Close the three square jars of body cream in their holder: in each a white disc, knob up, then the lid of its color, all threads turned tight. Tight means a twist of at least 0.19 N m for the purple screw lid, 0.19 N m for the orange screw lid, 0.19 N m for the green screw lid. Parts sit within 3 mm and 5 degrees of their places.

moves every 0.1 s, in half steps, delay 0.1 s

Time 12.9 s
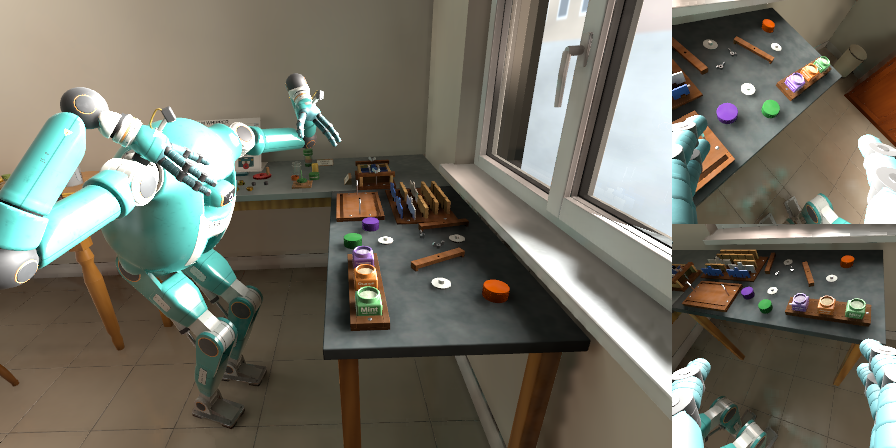C524 R427553438569564533533513406126t500425646i512574647m488574647e354571382 L485556541531566432428470437126t500575645i512426647m488426647e465572631

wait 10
R500498500 L500502500
R500492500e497492501 Le497502501
R500484500e495484502 Le494500499
R499478502e491476500
R497474501e493474501 L500504500e488500501
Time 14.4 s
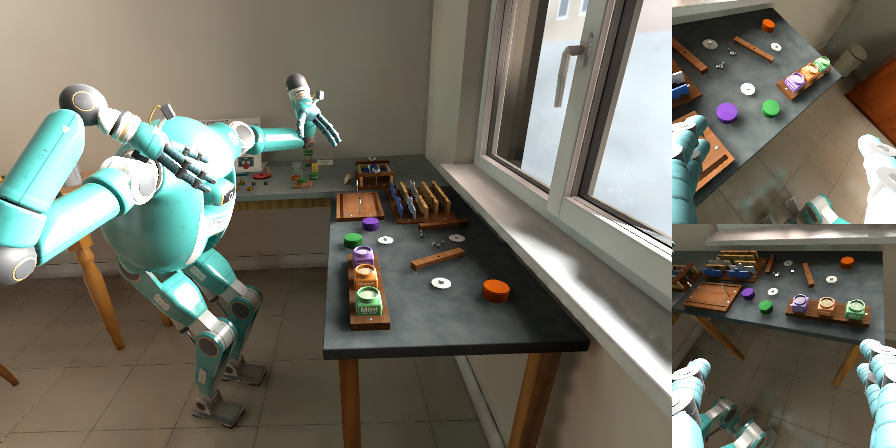C524 R427550438569564533533513406126t500425646i512574647m488574647e353568382 L485556541531566432428470437126t500575645i512426647m488426647e464572631

R498468499e493468501 Le484500502
R500464500499500497500e490462502 L502502501e481496503
R500462500e490460502 Le479498502
R499460502e490456502 Le478496501
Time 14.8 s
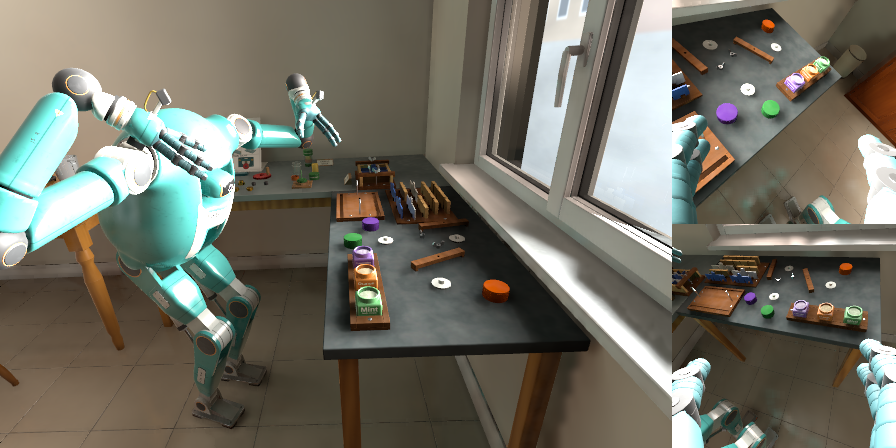C524 R427542438570564533533512406126t500425646i512574647m488574647e352560382 L485557541531566432428470437126t500575645i512426647m488426647e461572632

R500456500e488452503 Le473492501
R500458500e485452504 Le471492502
R500460500e485454504 L500500500e469490502
R500466500e482456505 L500500500e467490501
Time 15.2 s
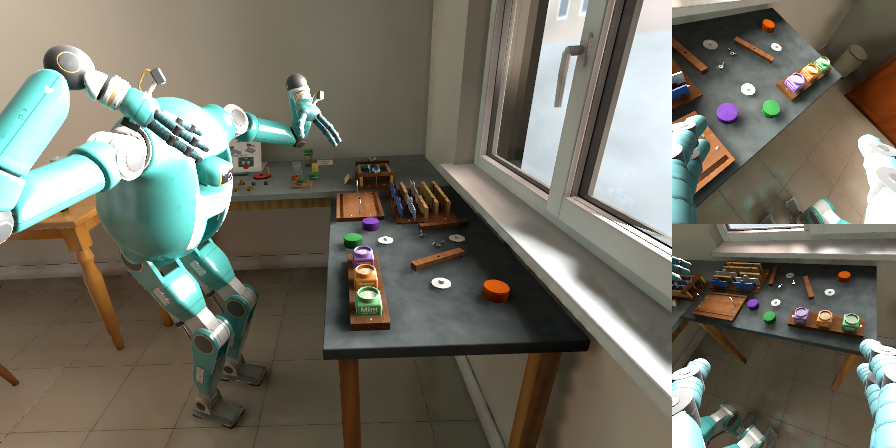C524 R427533438570564533533512406126t500425646i512574647m488574647e349549383 L485557541531566432428470437126t500575645i512426647m488426647e454570632

R500470500e480458506 Le464488502
R500476500e482464507 L500500500e467488501
R501482498e485470504 Le476490500
R503488499501500503500e490478502 L500498500e485492500
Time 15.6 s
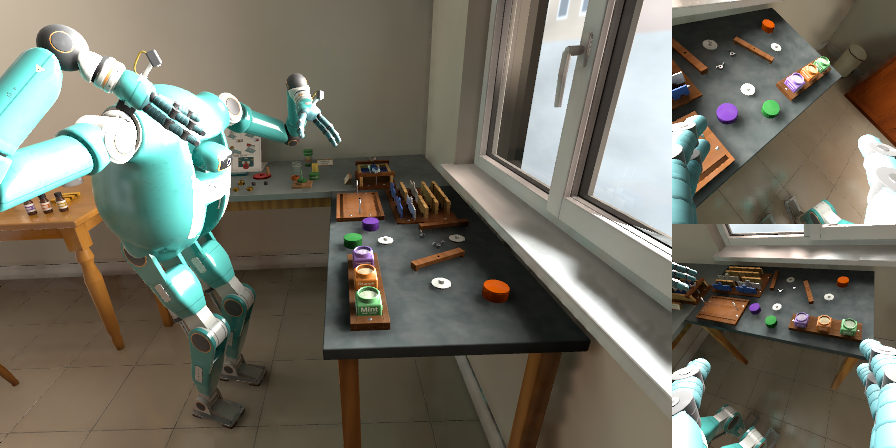C524 R427526438570564533533512406126t500425646i512574647m488574647e345541384 L485556541531566432428470438126t500575645i512426647m488426647e448568632

R503494499e497486501
R503498499
hold
hold
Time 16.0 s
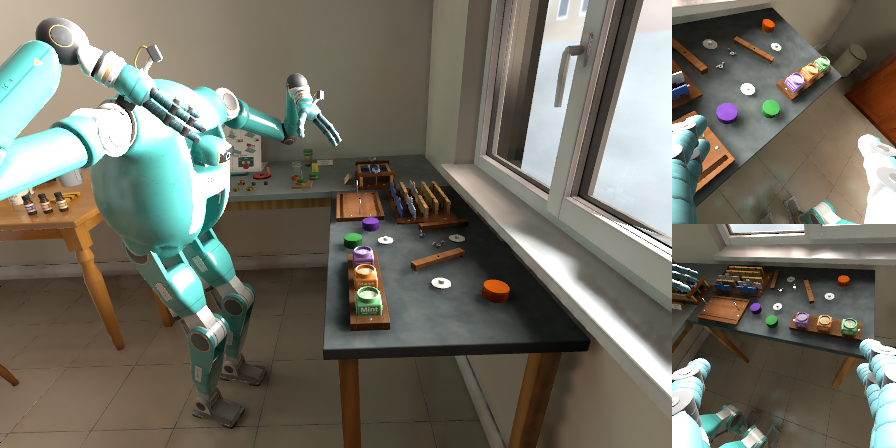C524 R427526438569565533533513406126t500425646i512574647m488574647e344540385 L485557541531566432428469437126t500575645i512426647m488426647e447568632

hold
hold
B501499499
B506495494
B513490486
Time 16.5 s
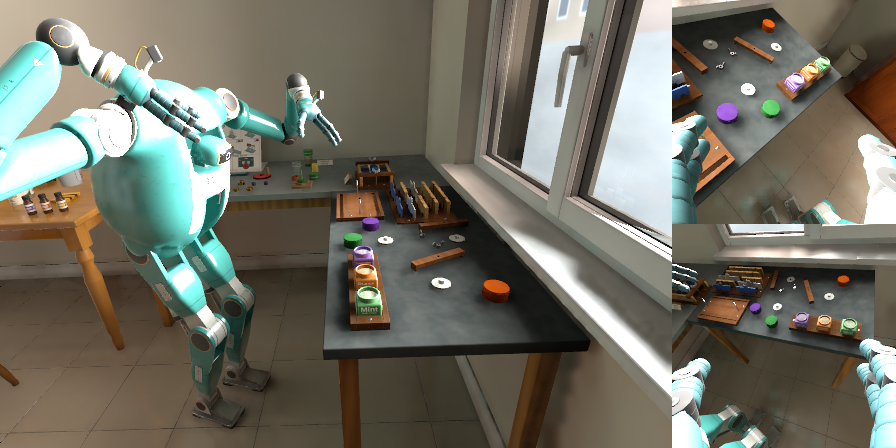C524 R427526437569564533532513406126t500425646i512574647m488574647e344540384 L485556539531566432428470438126t500575645i512426647m488426647e448567631

B521483478
B529477471
B535472464
L502500496 B539468459
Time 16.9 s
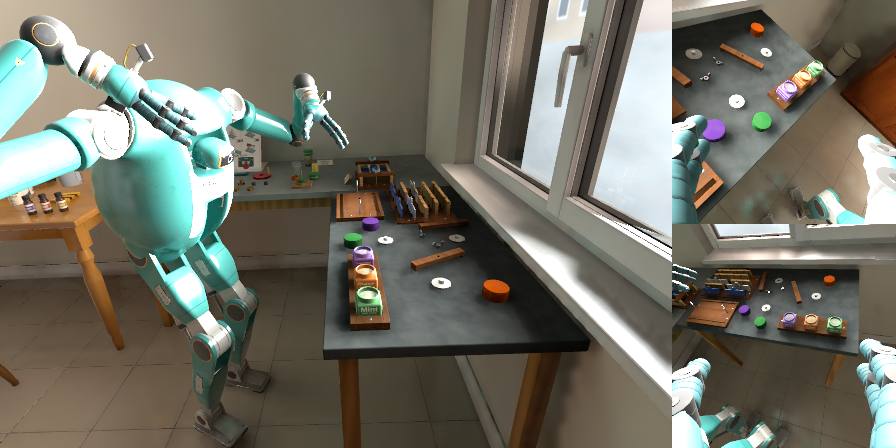C524 R428526423571564528526513404126t500425646i512574647m488574647e341540374 L493556521526566430424470443126t500575645i512426647m488426647e465567612

B542465455
B544464453
B544463453
B543463454
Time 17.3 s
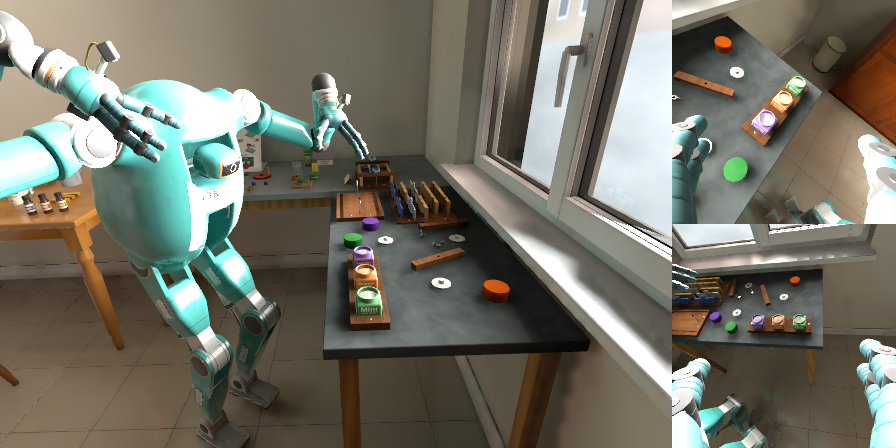C524 R426526395574564518512513402126t500425646i512574647m488574647e333540359 L505556483516566427417470454126t500575645i512426647m488426647e489567576

B542465455
B539468459
B534472464
B528477470
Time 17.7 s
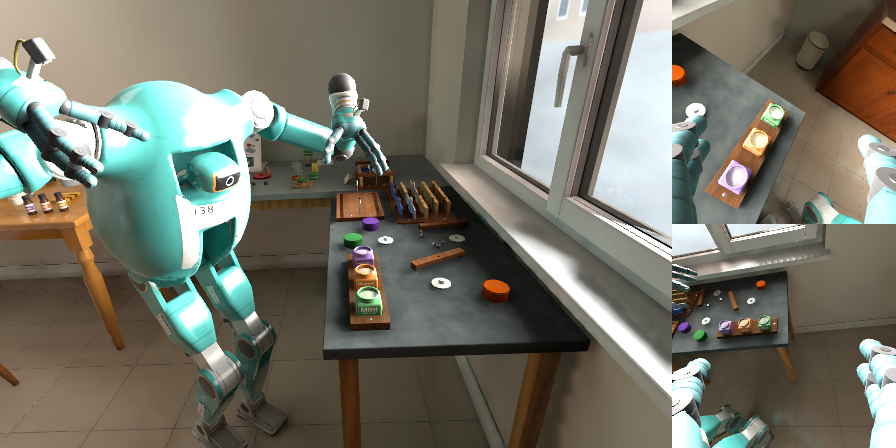C524 R421526369576564508499513401126t500425646i512574647m488574647e324540346 L510556446506566426411470465126t500575645i512426647m488426647e507567542

B521483477
R498498505 B514489485
hold
hold
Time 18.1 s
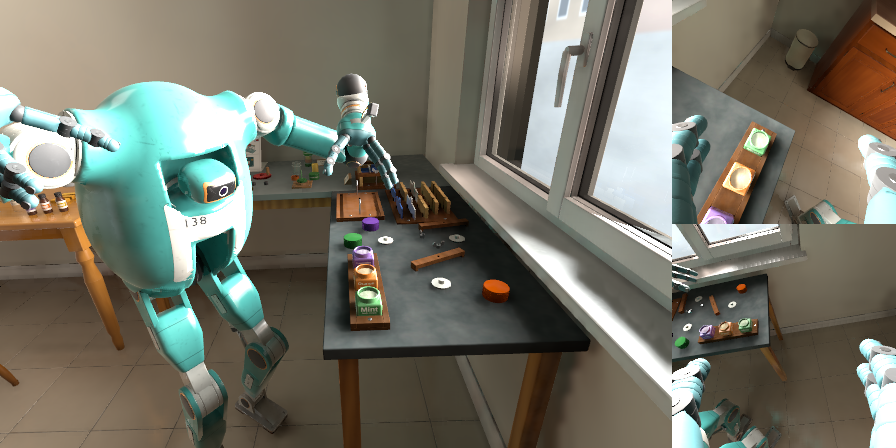C524 R417526357577564503493513401126t500425646i512574647m488574647e320540341 L511556428502567425409470471126t500575645i512426647m488426647e512567528

hold
hold
hold
hold
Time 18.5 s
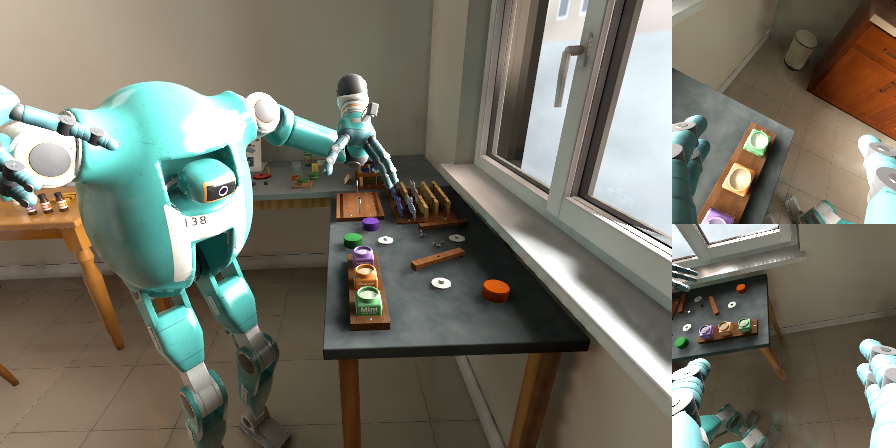C524 R417526358577564503493513401126t500425646i512574647m488574647e320540342 L511556430502566425409470471126t500575645i512426647m488426647e512567529

hold
hold
L503514523507496499500t500493500i500507500m500507500
L510530548515492496500t500488500i500512500m500512500
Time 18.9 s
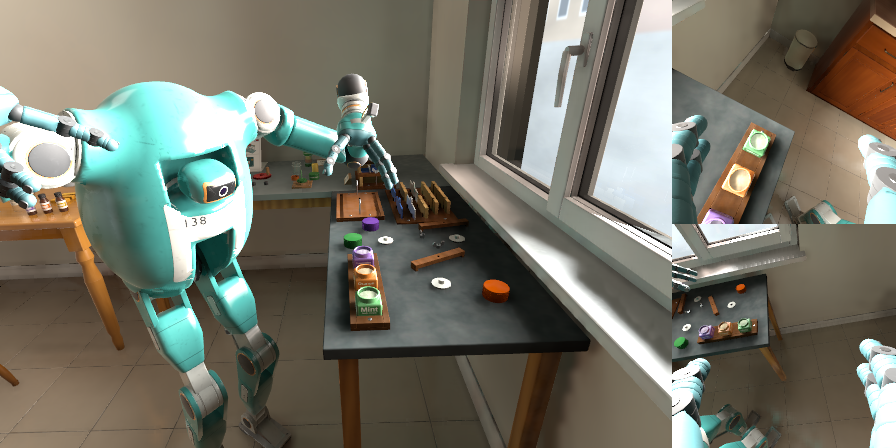C524 R417526358577564503493513401126t500425646i512574647m488574647e320540341 L511556430502567425409470470126t500575646i512426647m488426647e512567530

L514544574523488493500t500489500i500511500m500511500
L518554593529486493500t500491500i500511500m500511500
L519560600537486495500t500493500i500511500m500511500
L518560598545486498500t500494500i500511500m500511500
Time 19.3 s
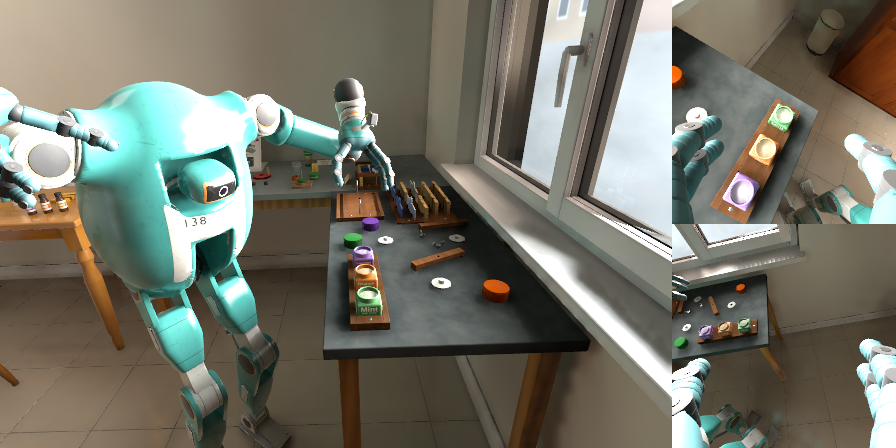C524 R417526358577564503493513401126t500425646i512574647m488574647e320540341 L515567448512579440412481457102t500561646i512441647m488441647e504564545

L521562597542486499500t500494500i500511500m500511500
L521564597535486500500t500494500i500511497m500511497e457468564
L520566598526486500500t500493500i500511493m500511493e440484567
L520568598516488498500t500492500i500512487m500512487
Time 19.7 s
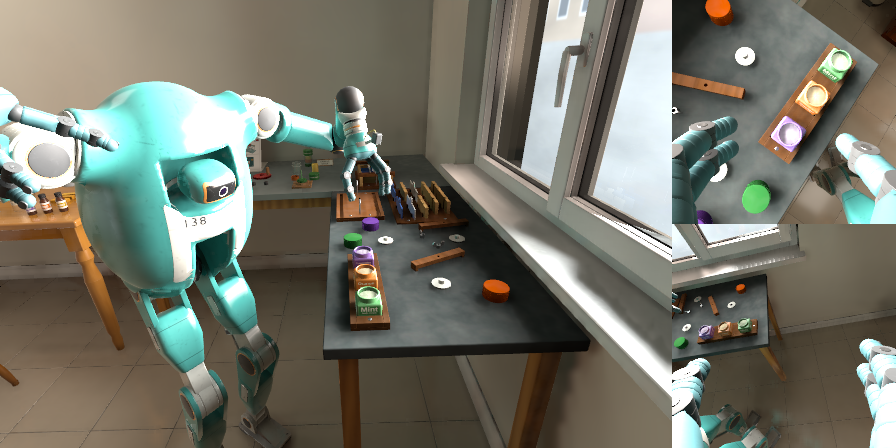C524 R417526358577564503493513401126t500425646i512574647m488574647e320540341 L519581470517592466416495445080t500553646i512456645m488456645e494559558

L518572598504488495500t500491497i500512487m500512487
L517570599496488489500t500491493i500504493m500504493
L517572599489488484500t500491490i500503496m500503496
L517570595486490483500t500489487i500503498m500503498
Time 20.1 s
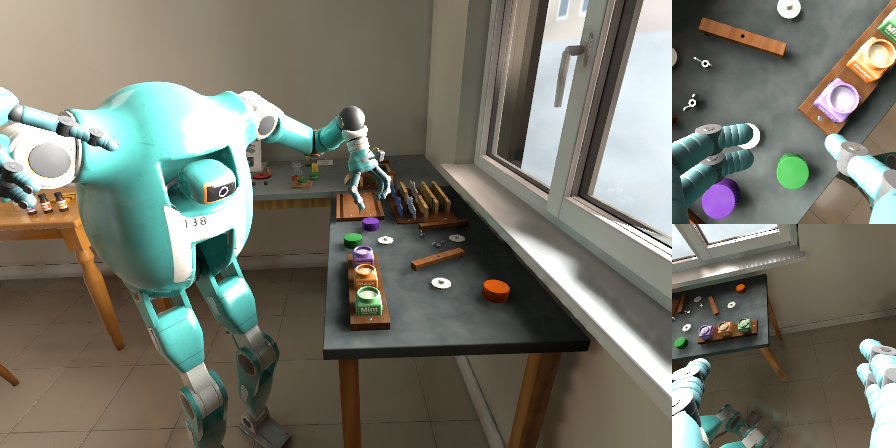C524 R417526358577564503493513401126t500425646i512574647m488574647e320540341 L523597491524592469422500438056t500542641i512468632m488468632e466570569

L513556575492492488500t500489493i500501499m500501499
L510538552498494495500t500492499i500507497m500507497
L507520525t500503501i500501500m500501500
Lt500502497
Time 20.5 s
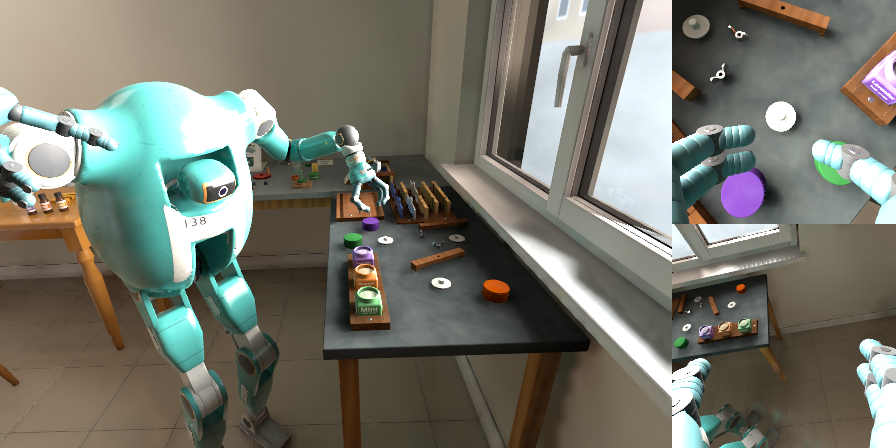C524 R417526358577564503493513401126t500425646i512574647m488574647e320540341 L526608506532588465425501434040t500530633i512473630m488473630e449573571

Lt500500496
Lt500499499i500502500m500502500
L501502498502500501500t500499499i500502500m500502500
L507512494508500508500t500497499i500501500m500501500
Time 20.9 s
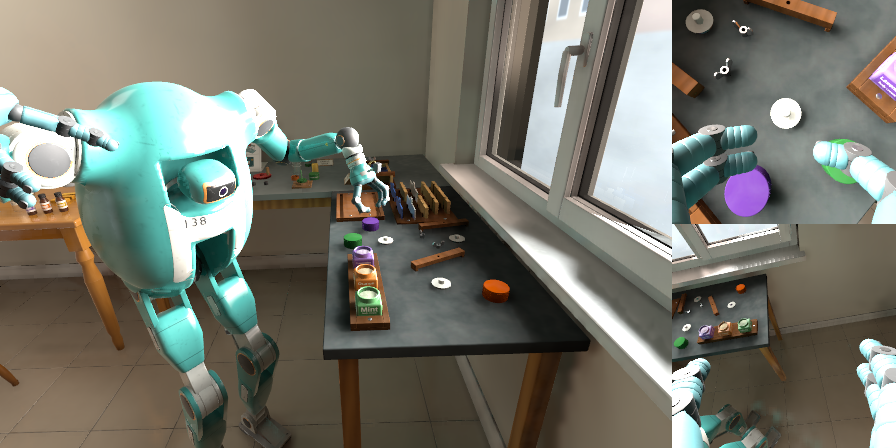C524 R417526358577564503493513401126t500425646i512574647m488574647e320540341 L526608506533588465425502434042t500532631i512472631m488472631e450573571

L514524489514500517500
L520536480520500524500
L523546477524500530500e607494470
L526550476528500532500t500499500e612494460
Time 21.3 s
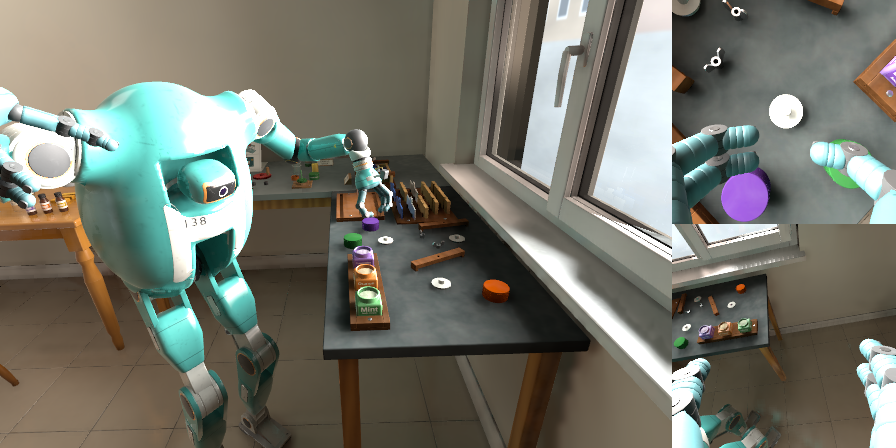C524 R417526358577564503493513401126t500425646i512574647m488574647e320540341 L529615503520595476425499434038t500529629i512473631m488473631e468572568

L526548476528502532500e604496452
L521548481522502525500
L516546488516500518500
L507538494509500510500
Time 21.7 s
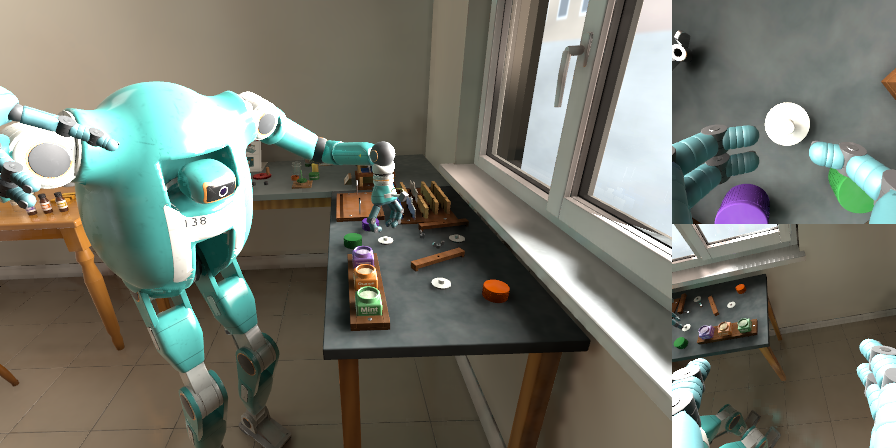C524 R417526358576564503493513401126t500425646i512574647m488574647e320540341 L533626500499600494425495434038t500528629i512473631m488473631e486572558

L501528498
L500518500
L500510500
L500504500
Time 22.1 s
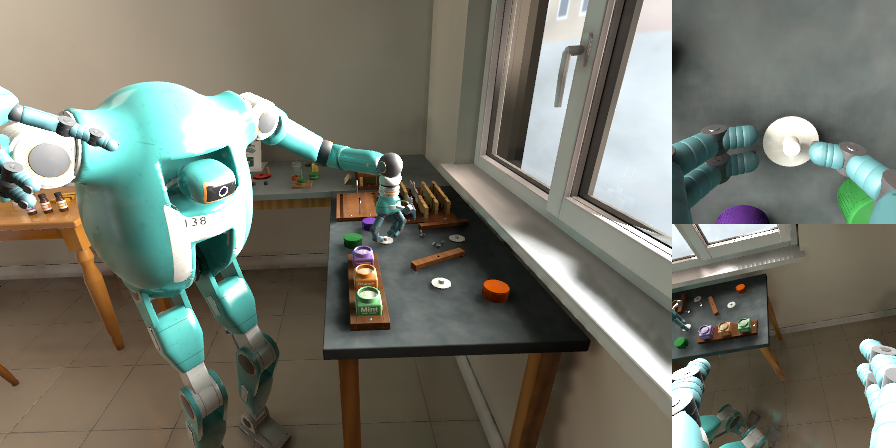C524 R417526358577564503493513401126t500425646i512574647m488574647e320540341 L534631499496600496425494434038t500528629i512473631m488473631e486573556

L500502500
hold
hold
L500502500t500492500i500508500m500508500
L502502501500498500500t500488500i500512500m500512500
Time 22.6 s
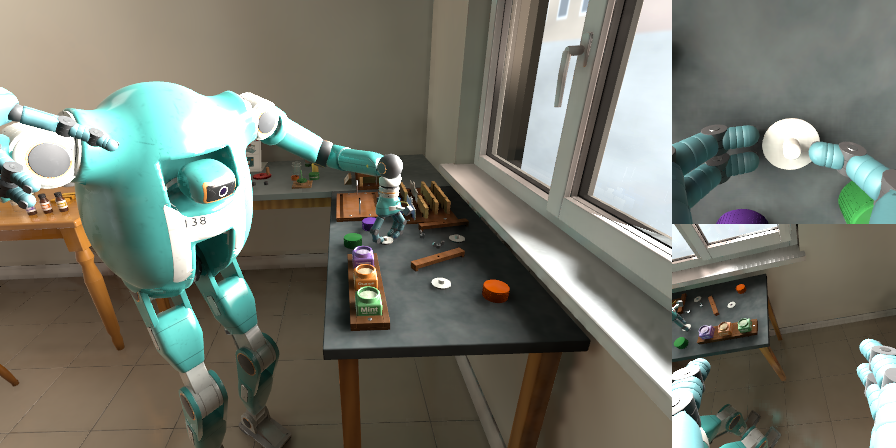C524 R417526358577564503493513401126t500425646i512574647m488574647e320540341 L534632499496600496425494434035t500526629i512475631m488475631e486573556

L502502501i500512500m500512500
L500502500500498500500t500493501i500498500m500498500
L500502500t500504499i500500499m500500499
L500496500500498500500t500503498i500502498m500502498
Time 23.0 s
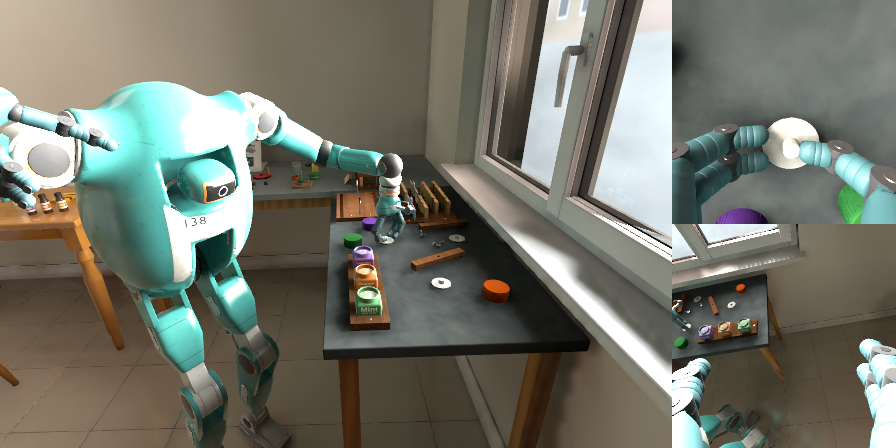C524 R417526358577564503493513401126t500425646i512574647m488574647e320540341 L534631499496600496426495433023t500519630i512479631m488479631e486573556

L500472500
L496444494t500498499i500505499m500505499e512484503
L484426467500496500500e529466498
L474420436500492500500e552446490
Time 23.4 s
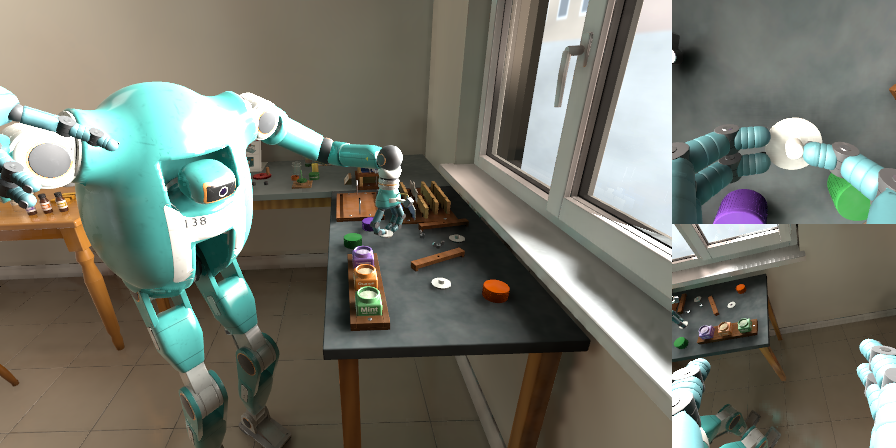C524 R417526358576564503493513401126t500425646i512574647m488574647e320540341 L533621496496600496427495432023t500522629i512482630m488483630e489569557

L464434412500490500500t500497499e562452473
L457456398499488502500e567470453
L455462389500486500500e573470438
L452470390499486502500e569484423
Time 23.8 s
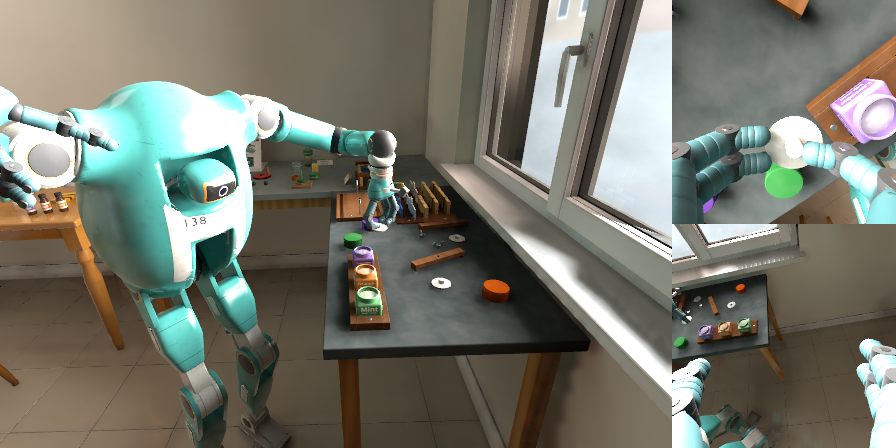C524 R417526358576564503493513401126t500425646i512574647m488574647e320540341 L524609475497600497433496426022t500522629i512482631m488483630e504560548

L454472390497486501500e562494414
L457478394499486502500e558492408
L467482416499488502500e547486422
L476488441e530486446
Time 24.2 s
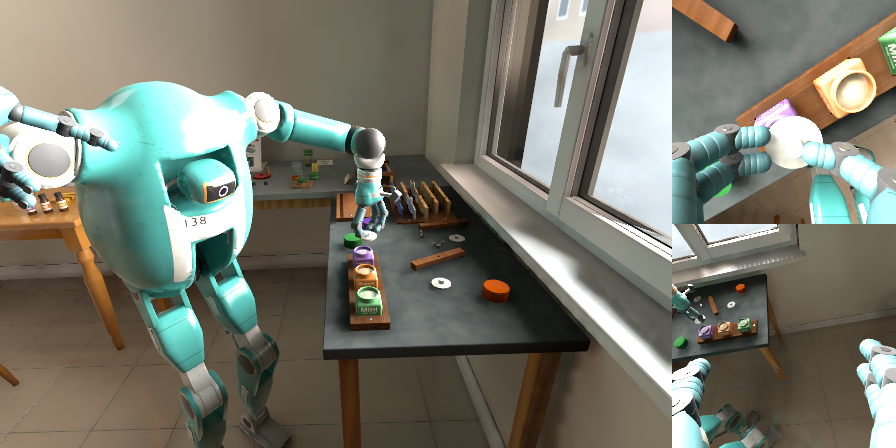C524 R417526358576564503493513401126t500425646i512574647m488574647e320539341 L515604453497600496441496419022t500522629i512482631m488483631e516558529

L485496469497496501500e515494472
L498496490498498499500
hold
hold
hold
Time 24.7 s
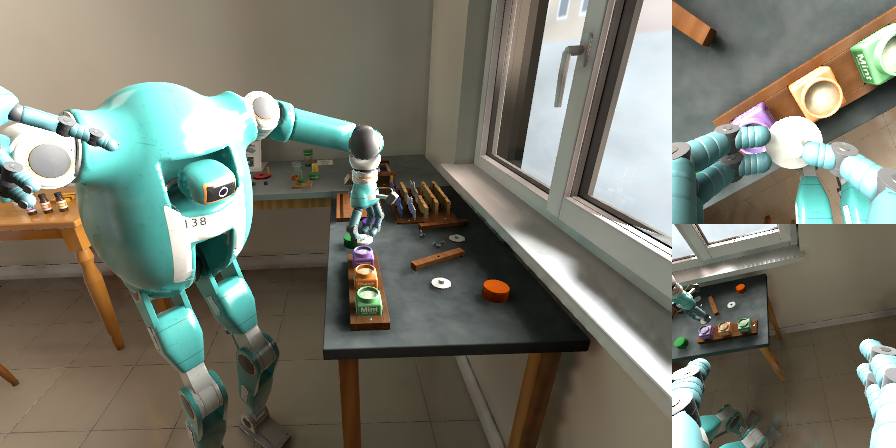C524 R417526358577564503493513401126t500425646i512574647m488574647e320540341 L513604449497600496442495418022t500522629i512482631m488483631e518557525

hold
L500510485
L498520469
L496532455
L497538448
